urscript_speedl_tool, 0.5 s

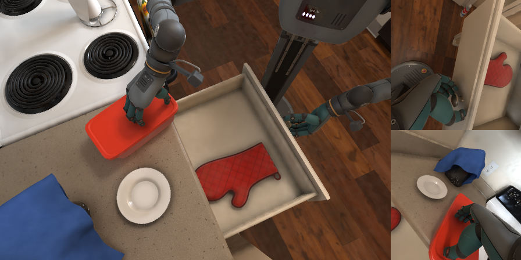R -143 571 256, -2 100 -1, -75 -2 -66, 75, tips 15 2 124, 21 92 126, 4 91 125, -12 93 122, -27 93 108. L 281 766 283, -97 23 10, -18 -90 39, 46, tips 15 -17 125, 21 -81 125, 4 -76 125, -12 -76 122, -28 -78 109. Camera 845, -5 94 33, 100 5 0

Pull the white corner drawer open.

speedl(in_tool([0.034, -0.053, -0.001, 0.01, 0.01, -0.04]), a=5) # right
rq_move(54) # right
set_thumb([0.000, 0.000, 0.000]) # right
set_index([0.000, 0.000, 0.000]) # right
set_middle([-0.001, 0.002, 0.001]) # right
set_ring([0.000, 0.000, 0.000]) # right
set_little([0.000, 0.000, 0.000]) # right
speedl(in_tool([-0.013, 0.012, -0.061, 0.01, -0.04, 0.26]), a=5) # left
rq_move(122) # left
set_thumb([0.000, 0.006, 0.000]) # left
set_index([-0.001, -0.002, 0.000]) # left
set_middle([0.000, -0.004, 0.000]) # left
set_ring([0.000, -0.005, 0.000]) # left
set_little([0.000, -0.008, 0.000]) # left
